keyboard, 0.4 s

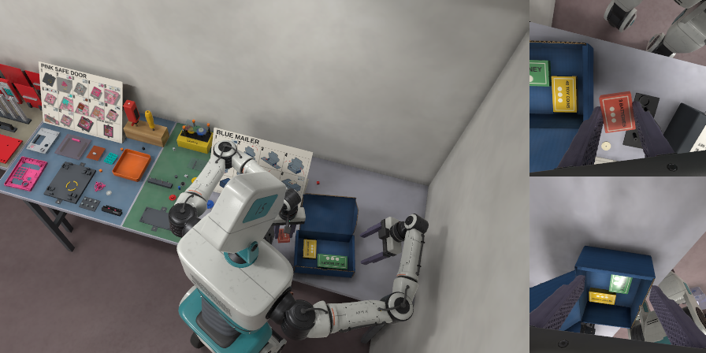R 409 1562 677, -49 87 4, -8 0 -100, 100. L 102 1572 738, -3 100 -4, -100 -3 -9, 45. Base. Camera 1696, 2 84 54, 100 -2 0

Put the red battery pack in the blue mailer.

L> d113 f8 s13 i1 e8 x10
